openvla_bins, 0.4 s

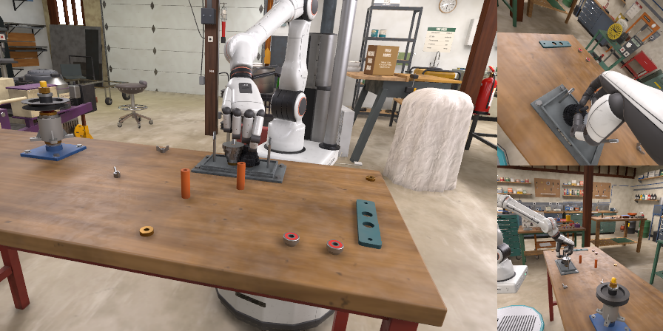R 3 -44 890, -5 94 35, 13 35 -93, 12, tips 24 43 154, 25 89 156, 9 64 89, -15 61 80, -31 59 72. Base. Camera 334, 5 -94 -35

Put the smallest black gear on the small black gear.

128 128 128 128 128 128 33 128 123 129 128 134 129 128 128 128 128 128 128 128 128 128 128 128 128
